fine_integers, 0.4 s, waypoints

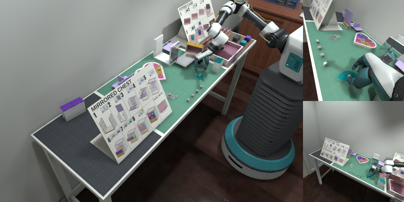R 489 -363 50, 20 26 -95, 80 -60 0, 14, tips 15 27 124, 15 67 126, 6 44 74, -10 40 66, -21 39 60. Base. Camera 1494 445 997, -44 -56 -70, -81 59 3
48927,-36260,5017,-26462,-13267,-4435,1353,1503,2682,12421,1494,6719,12552,616,4353,7400,-984,4042,6621,-2113,3873,5977,0,0,0

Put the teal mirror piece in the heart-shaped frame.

48808,-35895,4843,-26381,-13397,-4375,1318,1495,2689,12421,1484,6733,12561,574,4306,7377,-989,4043,6624,-2086,3870,5978,13,3,1
